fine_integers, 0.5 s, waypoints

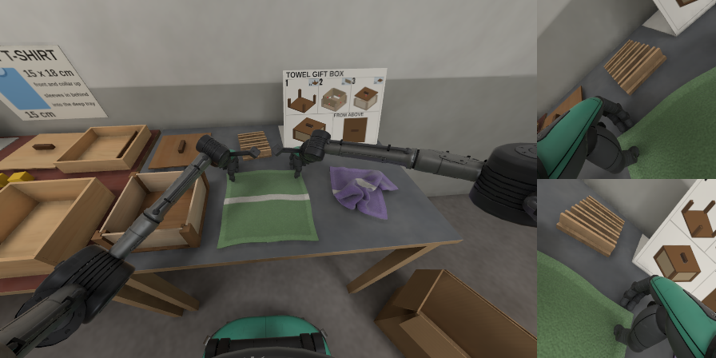R 608 -128 16, 0 1 -100, 100 1 0, 31, tips 15 25 124, 24 70 125, 7 71 125, -10 40 66, -21 39 59. L 601 101 15, 0 0 -100, -100 0 0, 31, tips 15 -24 123, 24 -71 126, 6 -70 125, -10 -40 66, -21 -39 59. Base. Head -3 40. Camera 138 -4 489, 67 -3 -74, -4 -100 1
60810,-12835,1555,-22009,-22301,-128,3076,1531,2473,12357,2368,7035,12481,665,7063,12503,-979,4026,6579,-2123,3897,5944,60083,10136,1508,-22258,22159,21,3135,1469,-2413,12346,2385,-7056,12558,582,-7042,12479,-1017,-4001,6617,-2149,-3869,5930,0,0,0,-447,6997

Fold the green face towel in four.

60911,-12816,1234,-21997,-22306,-101,2362,1515,2854,12411,2368,6735,12481,665,6562,12503,-982,4032,6561,-2059,3926,5997,60127,10177,909,-22267,22158,75,1073,1560,-3785,12046,2313,-6137,12364,580,-6296,12264,-1015,-4054,6146,-2056,-4029,5471,45,24,0,-445,7000
